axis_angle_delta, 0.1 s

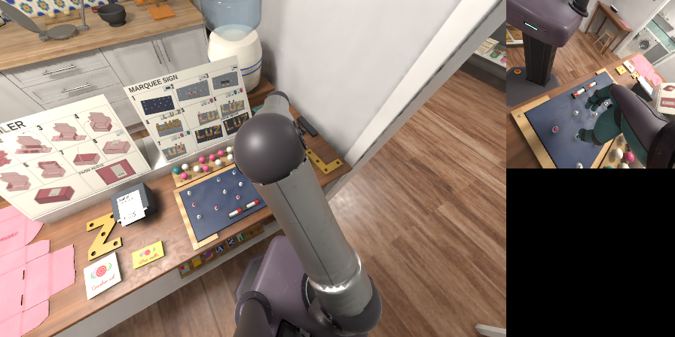R 334 310 126, 2 -8 -100, -99 16 -3, 42, tips 15 13 124, 24 68 125, 6 71 125, -10 41 66, -21 39 60. Base. Camera 2 186 718, 46 22 -86, 44 -90 0

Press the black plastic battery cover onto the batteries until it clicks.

position: 2.0 -0.4 0.1; rotation: 0.15 -0.08 -0.99 10.1; gripper: 3.8; thumb: 0.0 0.0 0.0; index: 0.0 -0.4 0.0; middle: 0.0 -0.4 0.0; ring: 0.0 0.0 -0.1; little: 0.0 0.0 0.0
base: 0.0 0.0 0.0
